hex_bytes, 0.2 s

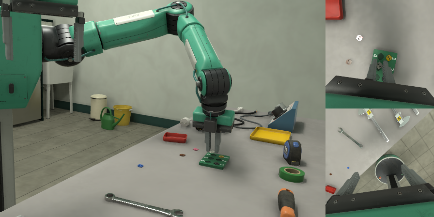R -220 29 586, 0 100 0, -86 0 -50, 110. L 166 288 871, 11 96 25, 93 0 -38, 15. Camera 326, 1 20 98, 100 -6 0

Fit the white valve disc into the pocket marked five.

7FE7F48008008007FF0007A380284E8007FC809E22
